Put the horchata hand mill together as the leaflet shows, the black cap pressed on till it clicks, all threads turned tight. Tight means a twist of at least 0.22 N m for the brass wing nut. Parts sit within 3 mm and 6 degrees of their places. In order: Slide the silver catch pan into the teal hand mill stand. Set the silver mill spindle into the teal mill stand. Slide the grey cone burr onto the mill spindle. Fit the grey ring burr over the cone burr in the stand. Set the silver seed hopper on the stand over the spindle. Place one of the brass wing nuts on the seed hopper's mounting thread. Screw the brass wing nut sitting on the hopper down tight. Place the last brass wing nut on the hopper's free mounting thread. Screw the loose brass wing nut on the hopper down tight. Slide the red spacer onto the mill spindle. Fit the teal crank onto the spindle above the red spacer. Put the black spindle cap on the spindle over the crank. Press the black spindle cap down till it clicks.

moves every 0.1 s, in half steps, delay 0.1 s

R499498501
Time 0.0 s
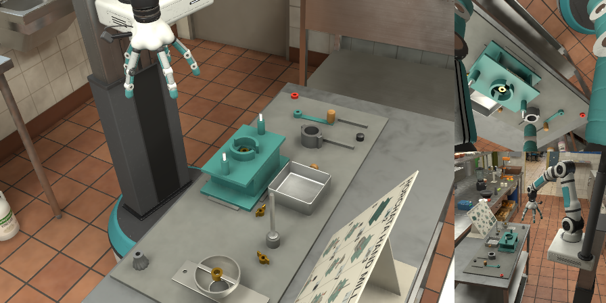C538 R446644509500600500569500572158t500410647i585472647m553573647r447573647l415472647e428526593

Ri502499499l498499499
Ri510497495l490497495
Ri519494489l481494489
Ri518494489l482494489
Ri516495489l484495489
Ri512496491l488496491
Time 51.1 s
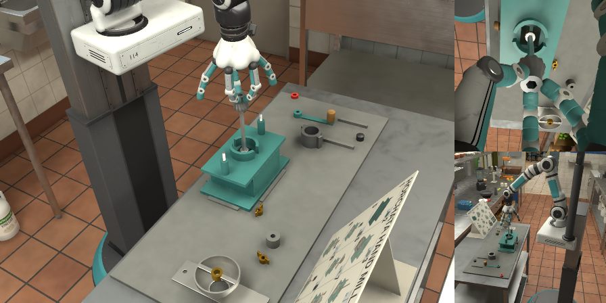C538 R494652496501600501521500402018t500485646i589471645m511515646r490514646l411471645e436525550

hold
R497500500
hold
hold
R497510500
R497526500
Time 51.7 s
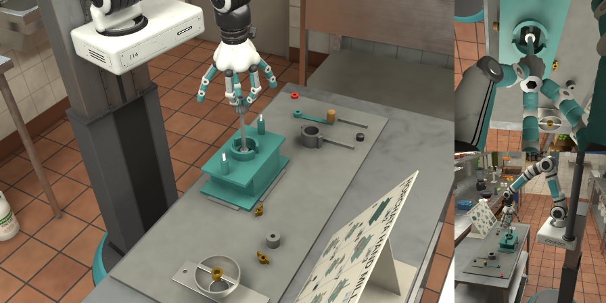C538 R494654496502600500521500402018t500485646i589471645m511516646r490514646l411471645e437526549

R497550500
R497570500
R497582500
R497578500
R496556502
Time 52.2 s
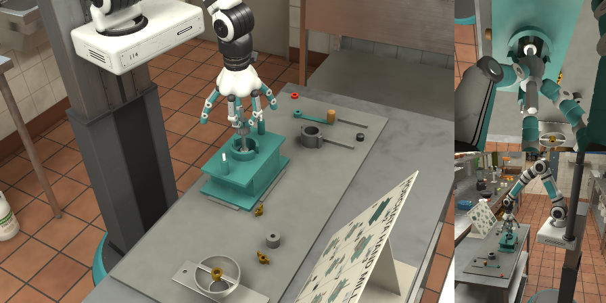C538 R494672495501600501521500402018t500485646i589471645m511516646r490514646l411471645e445531542

R496532502
R496514502
hold
hold
hold
R497506500t500510495m495491495r505492496
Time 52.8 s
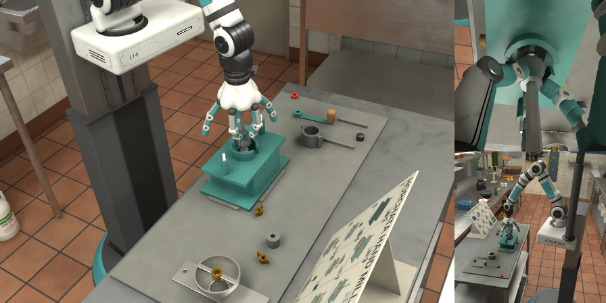C538 R494679496502600500521500402018t500485646i589471645m511516646r490514646l411471645e449534537

R497516500t500500501m500499500r500499500
R497516500t500499500m500501500r500501500
R497510500m500501500
R497504500t500500498m500501499r500501499
R499502501t500499499i502499499m501501499r499501499l498500499
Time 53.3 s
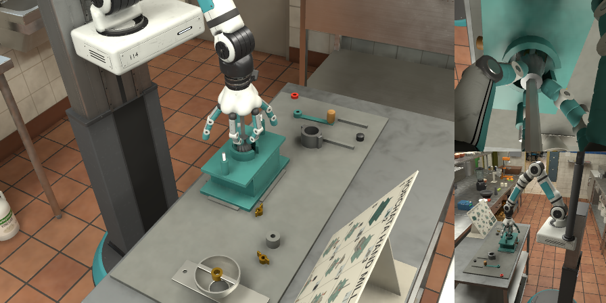C538 R494682495502600500521500402022t500483647i589471645m511517646r490515646l411471645e451536536

Rt500494500i503499499m503504500r497504500l497499499
R497500500t500489500i513496493m506507500r493508500l488496494
Rt500487501i516495491m507509501r492510501l487496492
R496496502t500488501i515495490m508510501r492510501l487496492
R497486500t500489501i511496491m507510501r493509501l488496491
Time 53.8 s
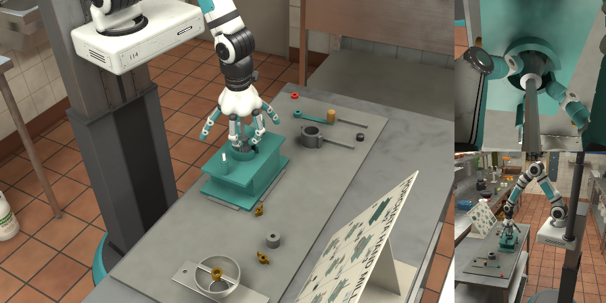C538 R494683496502600500521500402040t500472646i600468640m516523646r484522646l402468640e451536535

R497472500t500489500i508497493m507510500r493509500l490497492
R497448500t500489500m507509500r493509500
R497424500t500489500m507509500r493510500
R497406500i501500499l496499496
R500400503501502501500
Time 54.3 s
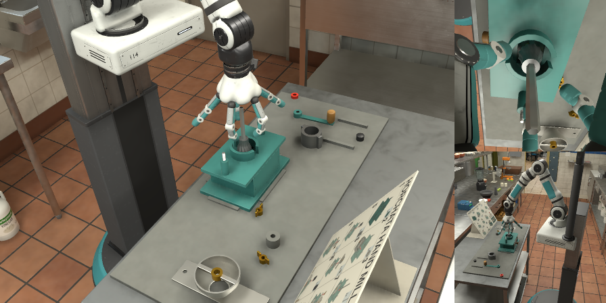C538 R494672496502600500521500402074t500455647i612463630m527537647r474536647l390464632e445531541

R520412513501516501500m501501500
R545434528501534501500
R567464543501550501500l496499496
R580492553500564500500
R577524555500574500500
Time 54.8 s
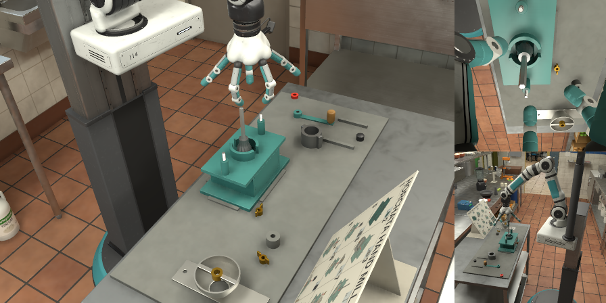C538 R503652502501600501498501400083t500451647i613464629m529540647r471540647l390464632e440526551

R567550554500576500500
R558568549501566499500
R554576545501554499500
R552580541501542499500
R554580539499534499500
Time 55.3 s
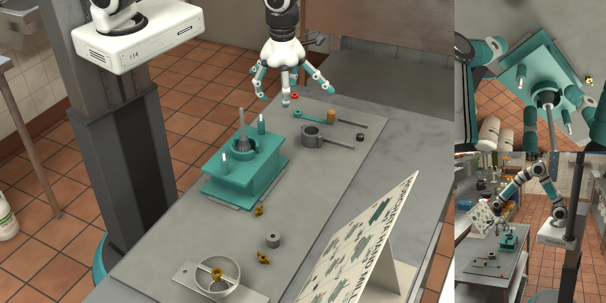C538 R523666516500600500439500421083t500451647i613464629m529540647r471540647l389464631e456533549

R552580538499528499500
R551578537501524499500
R546572532501522499500
R541562527500518497500
R526542519500512497500
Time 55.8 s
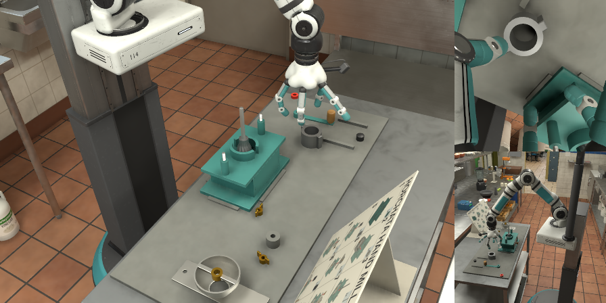C538 R538688526499600500420499440083t500451647i613464629m529540647r471540647l389464631e475548548

R515522511500506497500
R503508506
R499502501500500500500
hold
hold
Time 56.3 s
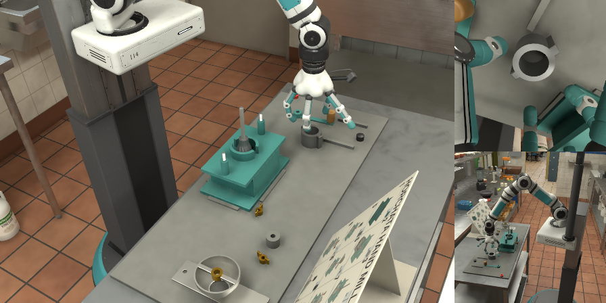C538 R542695529500600500417500445083t500451647i613464629m529540647r471540647l389464631e480553549

R496506499t500503500m499498500r501498500l498499498
R497518497t500506500m497496500r503496500
R497532494m497496500r503496500
R497540494t500506500m497496500r503496500
R496534496t500506500m497496500r503496500
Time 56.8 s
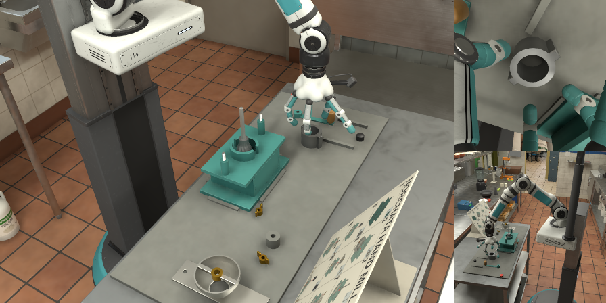C538 R542699528500600500417500445075t500456647i613464629m527537647r473537647l388464630e483556548

R497522497t500506500m497496500r503496500
R499510499t500506500m497496500r503496500
Rt500506500m497496500r503496500
Rt500506500m497496500r503496500
Rt500501500m497496500r503496500
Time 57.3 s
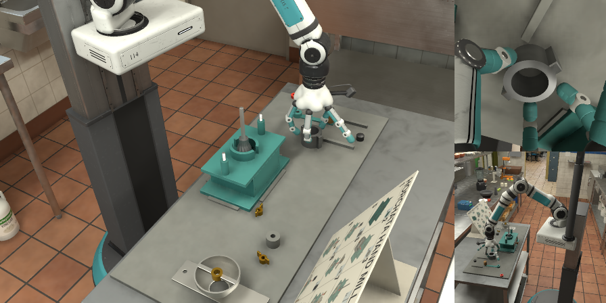C538 R542705528500600500417500445060t500465647i613464629m523532647r477531647l388464630e485560547

Rt500500499m497496500r503496500
Rt500503499m499499500r501499500
Rt500513495i498501502m495494497r505493497l501500500
Rt500522491i494502505m491488494r509487494l503501503
Rt500527487m487483491r513482490l506502505
R496494499i494502505m488483491l506502505
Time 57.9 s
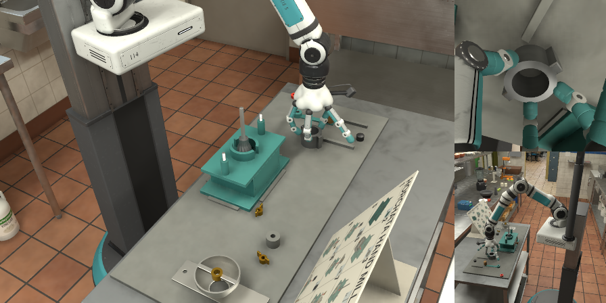C538 R542705528500600500417500445053t500467647i611464631m521528646r479529647l391464633e485560547

R496484499t500524488i494502505l506502505
R497468500i494502505r512481490l506502505
R497442500i494502504
R497414500i494502504
R496396499i493502504
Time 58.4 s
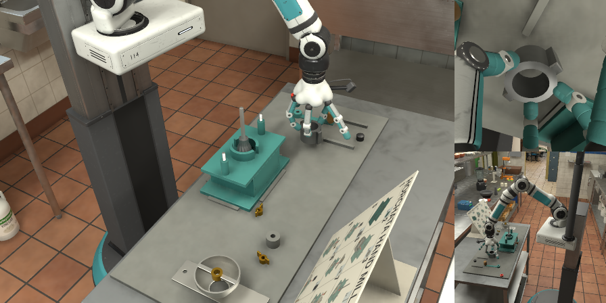C538 R542699528500600500417500445052t500468646i602467638m520528646r480529647l399467639e482556548

R497388497i493502504
R494386497i494502504
R493388496i494502503
R487390491500496500500
R475392482500494500500i498500500
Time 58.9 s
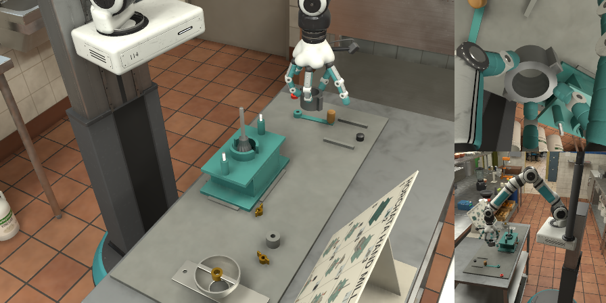C538 R541670527500600500417500445052t500468647i592470644m520528646r480529647l400468640e468540552

R457402470500490500500i499500500
R441418458501486501500
R429440447501482501500
R419460440500480500500
R412478436499478501500
